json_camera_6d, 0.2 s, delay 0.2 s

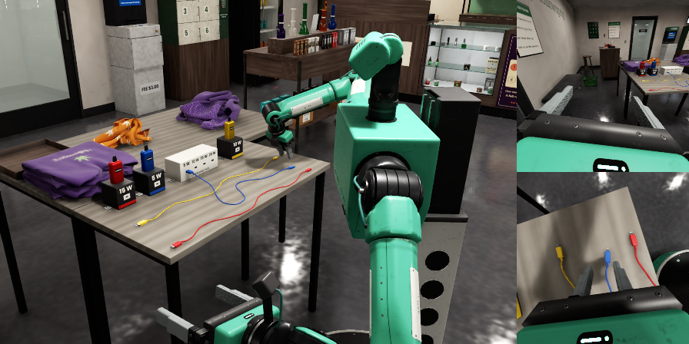R 115 -75 1977, 29 72 63, 71 27 -65, 38. L -96 203 723, -77 -19 61, 64 -9 77, 110. Base. Camera 772, 1 -92 -39
{"right": {"position": [0.115, -0.075, 1.977], "rotation": [0.639, -0.634, 0.436, 0.713, 0.274, -0.646], "gripper": 0.038}, "left": {"position": [-0.096, 0.203, 0.723], "rotation": [0.089, -0.977, -0.191, 0.637, -0.092, 0.766], "gripper": 0.110}, "base": [0.000, 0.000, 0.000]}

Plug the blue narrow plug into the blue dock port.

{"right": {"position": [0.135, -0.070, 1.988], "rotation": [0.695, -0.610, 0.381, 0.646, 0.296, -0.704], "gripper": 0.038}, "left": {"position": [-0.096, 0.203, 0.723], "rotation": [0.090, -0.977, -0.192, 0.636, -0.092, 0.766], "gripper": 0.110}, "base": [0.000, 0.000, 0.000]}
